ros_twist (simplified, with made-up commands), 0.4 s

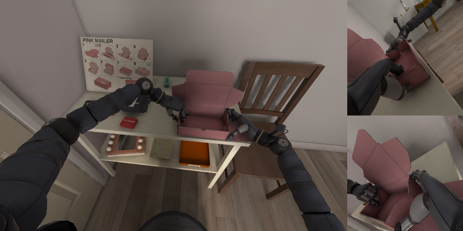R 540 -178 802, 1 98 -17, 100 1 8, 96, tips 15 -34 108, 21 128 108, 4 129 109, -12 129 106, -30 124 85. L 546 24 797, 2 -25 -97, 5 97 -25, 5, tips 16 -38 123, 23 -58 125, 6 -58 124, -11 -46 59, -22 -42 51. Base. Head 6 47. Camera 124 8 1273, 68 7 -73, 10 -99 0

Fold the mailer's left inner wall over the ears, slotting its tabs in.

right_twist: {linear: {x: 0.000, y: 0.000, z: 0.000}, angular: {x: 0.00, y: 0.00, z: 0.00}}
right_gripper: {position: 0.096}
right_thumb: {thumb_x: 0.000, thumb_y: 0.000, thumb_z: 0.000}
right_index: {index_x: 0.000, index_y: 0.000, index_z: 0.000}
right_middle: {middle_x: 0.000, middle_y: 0.000, middle_z: 0.000}
right_ring: {ring_x: 0.000, ring_y: 0.000, ring_z: 0.000}
right_little: {little_x: 0.000, little_y: 0.000, little_z: 0.000}
left_twist: {linear: {x: 0.001, y: -0.008, z: 0.066}, angular: {x: 0.01, y: 0.01, z: -0.02}}
left_gripper: {position: 0.008}
left_thumb: {thumb_x: -0.003, thumb_y: 0.032, thumb_z: 0.008}
left_index: {index_x: 0.002, index_y: -0.014, index_z: 0.003}
left_middle: {middle_x: 0.001, middle_y: -0.015, middle_z: 0.006}
left_ring: {ring_x: -0.001, ring_y: -0.002, ring_z: 0.003}
left_little: {little_x: 0.000, little_y: 0.000, little_z: 0.000}
cmd_vel: {linear: {x: 0.000, y: 0.000}, angular: {z: -0.002}}
head: {pan: 0.00, tilt: 0.00}
